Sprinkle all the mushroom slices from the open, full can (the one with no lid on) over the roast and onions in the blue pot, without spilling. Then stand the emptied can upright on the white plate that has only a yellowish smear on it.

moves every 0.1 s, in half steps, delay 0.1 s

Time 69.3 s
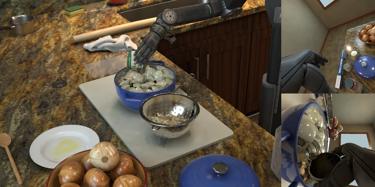C532 R488685616429570488502485401060t515505605i518578606m503577605r489576602l477573592e585655673 L589574522500600500531500595080t513510603i518411604m503410605r489410602l476412586e672538554

hold
hold
hold
hold
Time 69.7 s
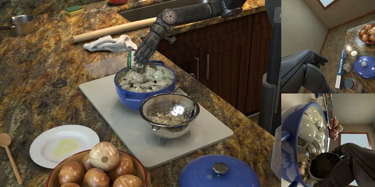C532 R488685616429570488502485401060t515505605i518578606m503577605r489576602l477573592e585655673 L589574522500600500531500595080t513510603i518411604m503410605r489410602l476412586e672538554

hold
hold
hold
hold
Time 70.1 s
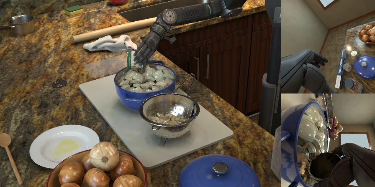C532 R488685616429570488502485401060t515505605i518578606m503577605r489576602l477573592e585655673 L589574522500600500531500595080t513510603i518411604m503410605r489410602l476412586e672538554

hold
hold
hold
hold
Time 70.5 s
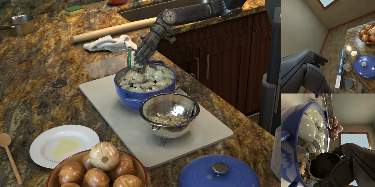C532 R488685616429570488502485401060t515505605i518578606m503577605r489576602l477573592e585655673 L589574522500600500531500595080t513510603i518411604m503410605r489410602l476412586e672538554

hold
hold
hold
hold
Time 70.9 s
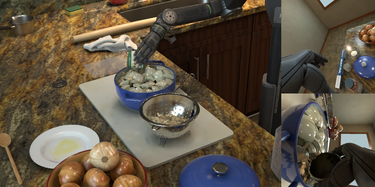C532 R488685616429570488502485401060t515505605i518578606m503577605r489576602l477573592e585655673 L589574522500600500531500595080t513510603i518411604m503410605r489410602l476412586e672538554

hold
hold
hold
hold
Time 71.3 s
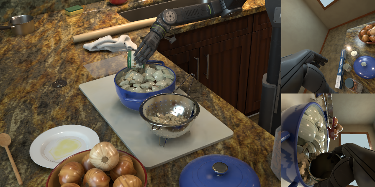C532 R488685616429570488502485401060t515505605i518578606m503577605r489576602l477573592e585655673 L589574522500600500531500595080t513510603i518411604m503410605r489410602l476412586e672538554

hold
hold
hold
hold
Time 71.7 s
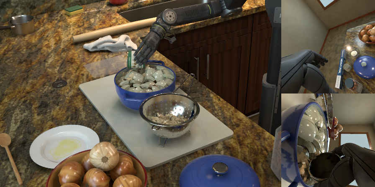C532 R488685616429570488502485401060t515505605i518578606m503577605r489576602l477573592e585655673 L589574522500600500531500595080t513510603i518411604m503410605r489410602l476412586e672538554

hold
hold
hold
hold
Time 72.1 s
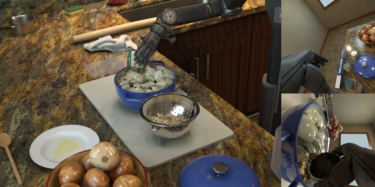C532 R488685616429570488502485401060t515505605i518578606m503577605r489576602l477573592e585655673 L589574522500600500531500595080t513510603i518411604m503410605r489410602l476412586e672538554

hold
hold
hold
hold
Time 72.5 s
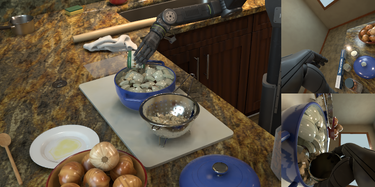C532 R488685616429570488502485401060t515505605i518578606m503577605r489576602l477573592e585655673 L589574522500600500531500595080t513510603i518411604m503410605r489410602l476412586e672538554

hold
hold
hold
hold
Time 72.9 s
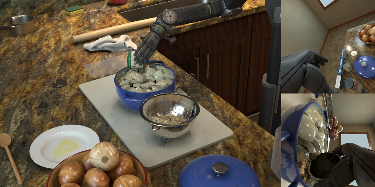C532 R488685616429570488502485401060t515505605i518578606m503577605r489576602l477573592e585655673 L589574522500600500531500595080t513510603i518411604m503410605r489410602l476412586e672538554

hold
hold
hold
hold
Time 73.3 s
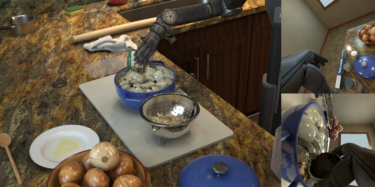C532 R488685616429570488502485401060t515505605i518578606m503577605r489576602l477573592e585655673 L589574522500600500531500595080t513510603i518411604m503410605r489410602l476412586e672538554

R504498501
R509498501
R510498502500498500500
R513498502
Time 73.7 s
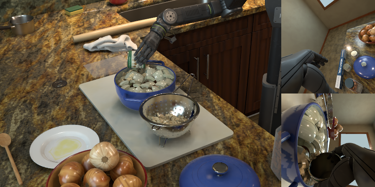C532 R489685616429570488502485401060t515505605i518577606m503577605r489576602l477573592e585655673 L589574522500600500531500595080t513510603i518411604m503410605r489410602l476412586e672538554

R513498502
R513498502500496500500
R513498502
R513498502
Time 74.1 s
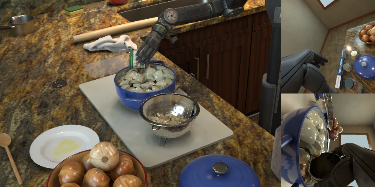C532 R490685616429570487503485401060t515505605i518577606m503577605r489576602l477573592e586655674 L589574522500600500531500595080t513510603i518411604m503410605r489410602l476412586e672538554

R512498501500498500500
R512496501
R507492500501498498500
R500486500501500498500
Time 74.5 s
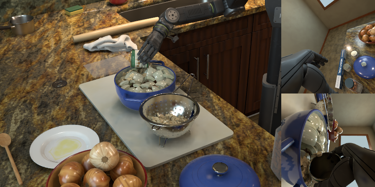C532 R492685617430570486505485401060t515505605i518577606m503577605r489576602l477573592e588654674 L589574522500600500531500595080t513510603i518411604m503410605r489410602l476412586e672538554

R485474497501504496500e476498503
R468464497500510490500e463506496
R449458496500516486500e444514490
R436458494500522483500e429524480
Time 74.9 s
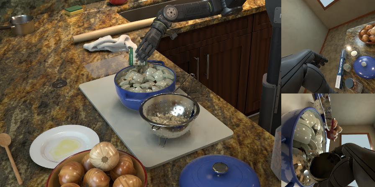C532 R489682616432572488502486401060t515505605i518578606m503577605r489576602l477573592e585654674 L589574522500600500531500595080t513510603i518411604m503410605r489410602l476412586e672538554

R428462491498528482500e420520478
R428466488498530482500e417512479
R439472489499528484500
R455480491498522489500
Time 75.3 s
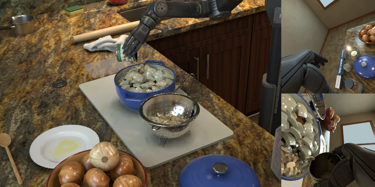C532 R478677615438579497487486402060t515505605i518578606m503577605r489576602l477573592e574657671 L589574522500600500531500595080t513510603i518411604m503410605r489410602l476412586e672538554

R475488494499514494500
R490492498
hold
hold
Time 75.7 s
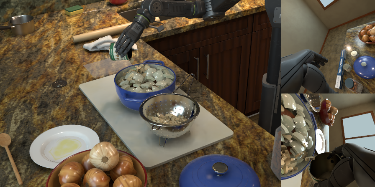C532 R474675615441581501479486403060t515505605i518578606m503577605r489576602l477573592e567657670 L589574522500600500531500595080t513510603i518411604m503410605r489410602l476412586e672538554

hold
hold
hold
hold
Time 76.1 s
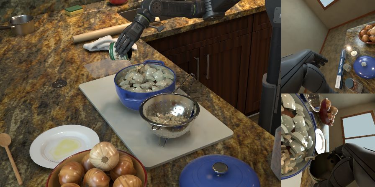C532 R474675615441581501479486403060t515505605i518578606m503577605r489576602l477573592e567657670 L589574522500600500531500595080t513510603i518411604m503410605r489410602l476412586e672538554

hold
hold
hold
hold
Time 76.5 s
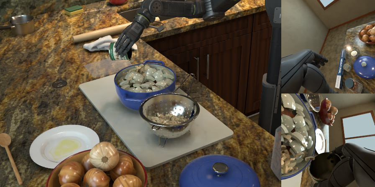C532 R474675615441581501479486403060t515505605i518577606m503577605r489576602l477573592e567657670 L589574522500600500531500595080t513510603i518411604m503410605r489410602l476412586e672538554

hold
hold
hold
hold
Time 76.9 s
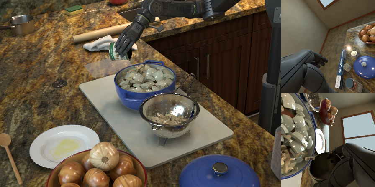C532 R474675615441581501479486403060t515505605i518578606m503577605r489576602l477573592e567657670 L589574522500600500531500595080t513510603i518411604m503410605r489410602l476412586e672538554

hold
hold
hold
hold
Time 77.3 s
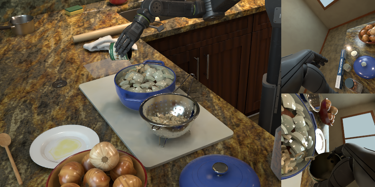C532 R474675615441581501479486403060t515505605i518578606m503577605r489576602l477573592e567657670 L589574522500600500531500595080t513510603i518411604m503410605r489410602l476412586e672538554

hold
hold
hold
hold
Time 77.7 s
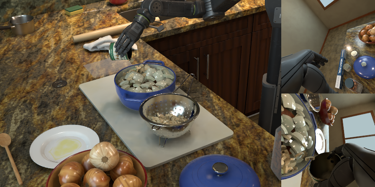C532 R474675615441581501479486403060t515505605i518577606m503577605r489576602l477573592e567657670 L589574522500600500531500595080t513510603i518411604m503410605r489410602l476412586e672538554

hold
hold
hold
hold
